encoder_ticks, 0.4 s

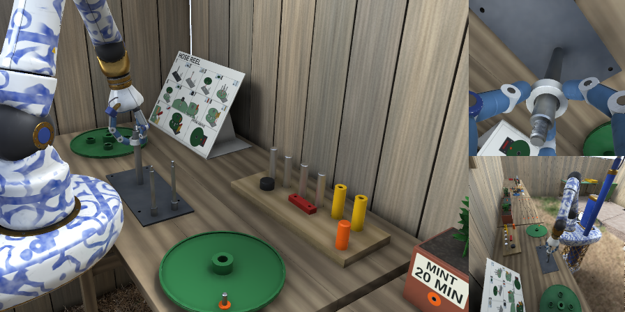R joints -35 20 13 121 -23 36 -41, 365 266 150, 17 -4 -98, -29 95 -9, 35, tips 0 -26 146, 23 12 146, -22 13 146. Torso joints 582. Base. Camera -22 -800 613, 50 75 -42, 84 -55 2
1651,2279,2200,3429,1781,2456,1577,35,0,-26,146,23,12,146,-22,13,146,582,0,0,2048

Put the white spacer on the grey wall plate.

1369,2315,2007,3518,1407,2375,2049,21,0,-24,145,20,10,145,-20,11,145,582,0,0,2048
